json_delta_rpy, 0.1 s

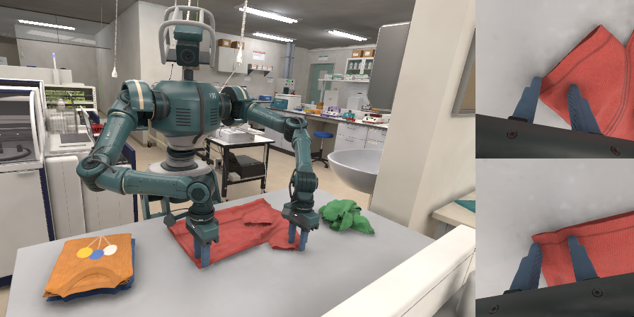R 487 -157 815, 1 2 -100, -100 0 -1, 34. L 567 139 814, 0 0 -100, -100 1 0, 34. Base. Camera 1056 -455 1292, -79 55 -27, 56 83 6

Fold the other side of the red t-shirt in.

{"right": {"position": {"x": -1.5, "y": 0.2, "z": -0.1}, "rotation": {"roll": -0.3, "pitch": 0.3, "yaw": 0.1}, "grip": 0.25}, "left": {"position": {"x": -0.7, "y": -0.1, "z": 0.0}, "rotation": {"roll": -0.2, "pitch": -0.2, "yaw": 0.0}, "grip": 0.26}}
